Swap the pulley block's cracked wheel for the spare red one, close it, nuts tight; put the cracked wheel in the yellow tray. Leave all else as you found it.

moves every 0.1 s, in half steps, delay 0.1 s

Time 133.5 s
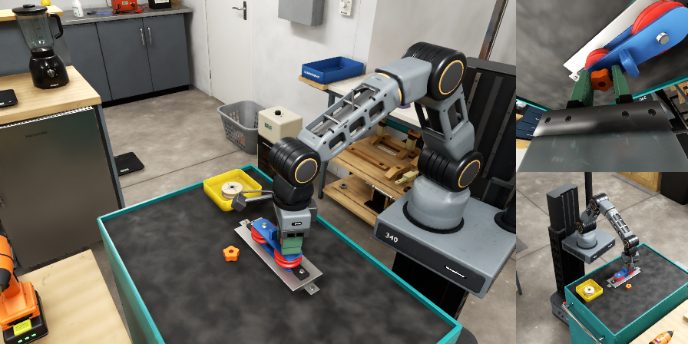C532 R517634394500600500494500600032e586555435

R500500500500610500500
R500500500498612500500
R500500500498612500500
R500500500498612500500
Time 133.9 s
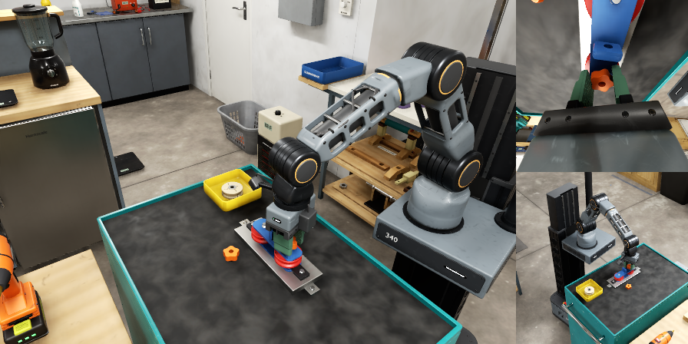C532 R517634394500600500568500573032e586555435

R500500500498612500500
R500500500498614500500
R500500500498614500500
R500500500498612500500
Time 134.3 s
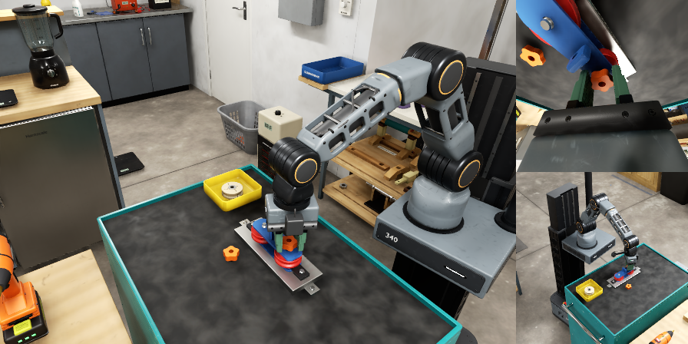C532 R517634394500600500600500498032e586555435

R500500500500612500500
R500500500500612500500
R500500500498612500500
R500500500500612500500
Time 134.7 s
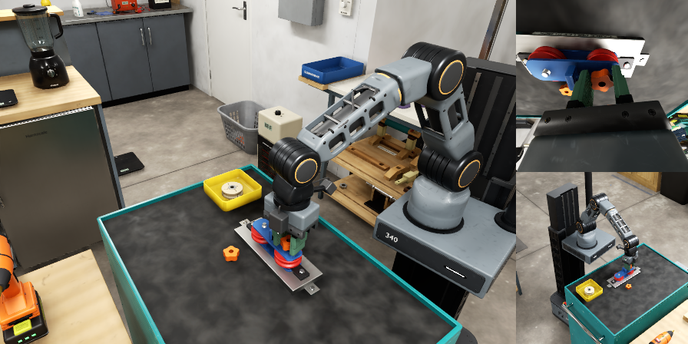C532 R517634394500600500566500425032e586555435

R500500500500612500500
R498500500498612500500
R498500500498612500500
R498500500500612502500
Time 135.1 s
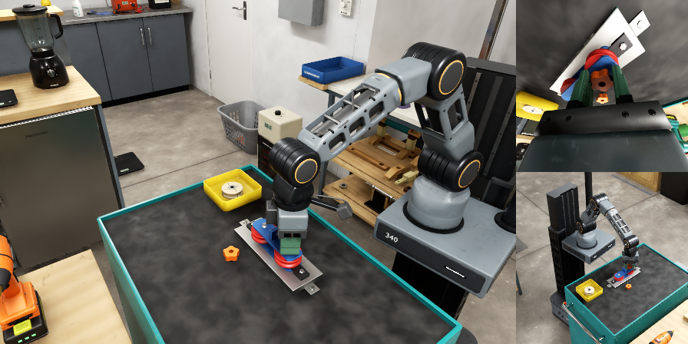C532 R517634394500600500489500401032e586555435

R500500500500612502500
R500500500498614500500
R500500500498614500500
R500500500498612502500
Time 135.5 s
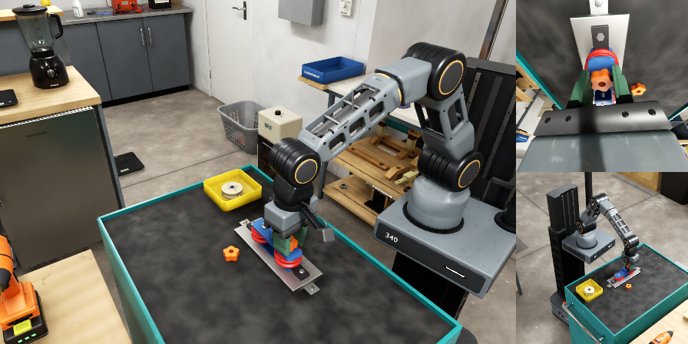C532 R517634394500600500419501441032e586555435

R500500500498612502500
R500500500498612502500
R500500500500612502500
R500500500500608500510
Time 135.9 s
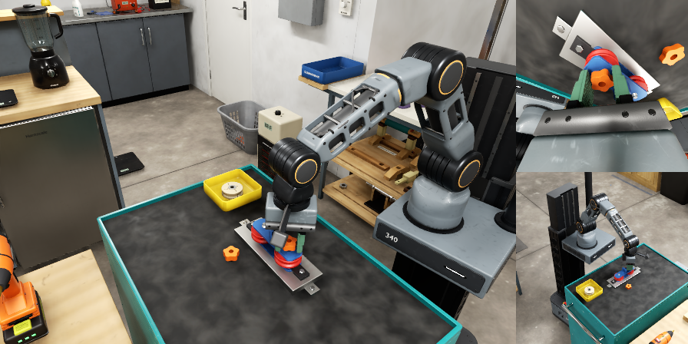C532 R517634394500600500402500520032e586555435

R500500500500590502508
R500500500500566502500
R500500500500534500500
R500500500500512500500
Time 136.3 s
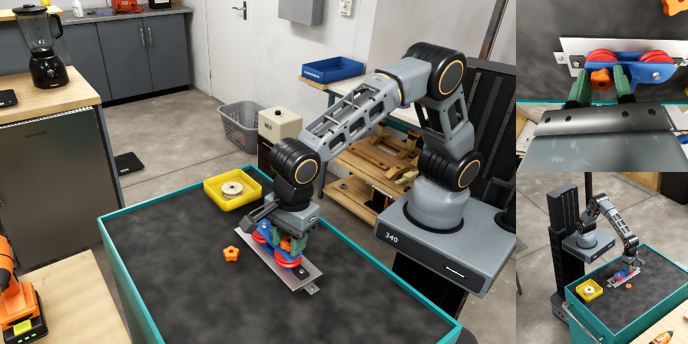C532 R517634394500600500430500571040e586555435

hold
hold
hold
hold
R500500500500476500500
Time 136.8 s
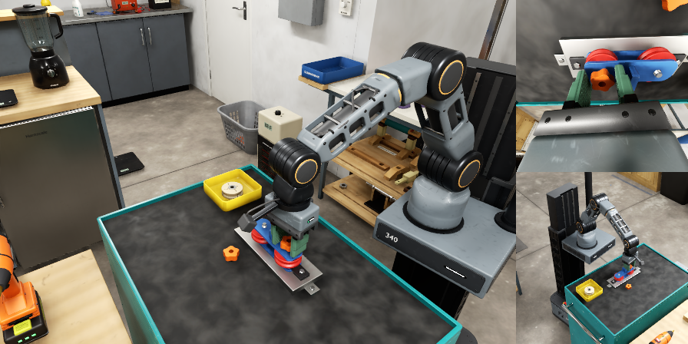C532 R517634394500600500431500573040e586555435

R500500500500452500500
R500500500500424500500
R500500500500404500500
R498500500500396500500
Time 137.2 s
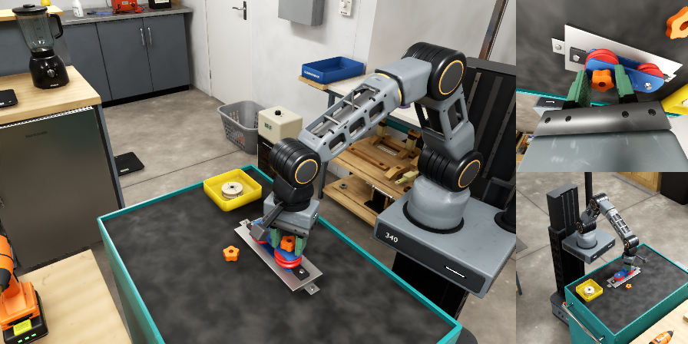C532 R517634394500600500407500538040e586555435

R498500500500394500500
R500500502500392502500
R500500502500392502500
R500500500502392500500
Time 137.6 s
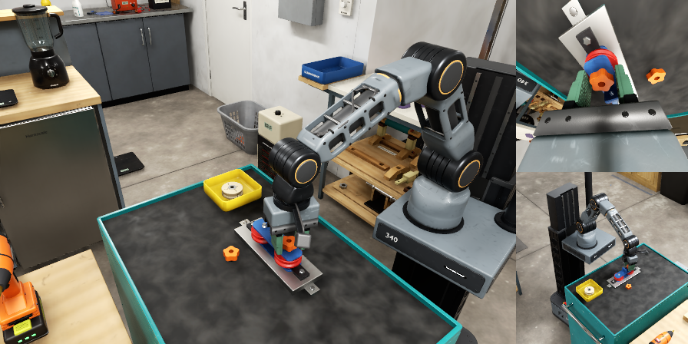C532 R517634394500600500408499461040e586555435

R500500498502392500500
R500500500500392500500
R500500500500392500500
R500500500500392500500
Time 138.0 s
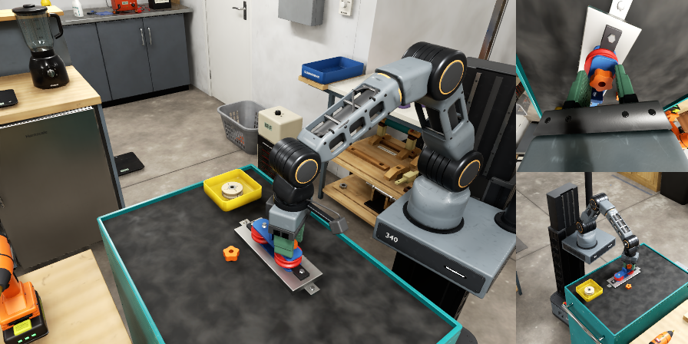C532 R517634394500600500464500407040e586555435

R500500500502396500460
R500500500502416500500
R500500500500438500500
R500500500500466500500
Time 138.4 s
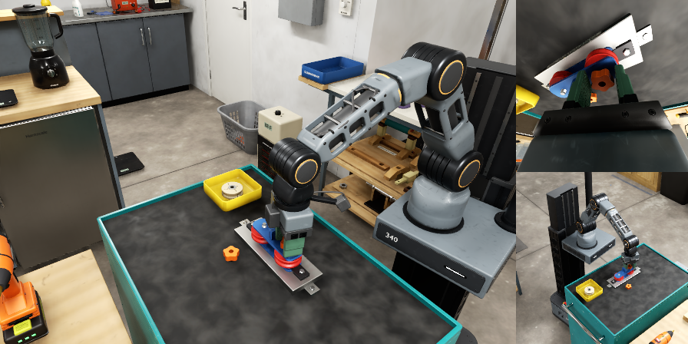C532 R517634394500600500531500405040e586555435

hold
hold
hold
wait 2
R500500500500520500500
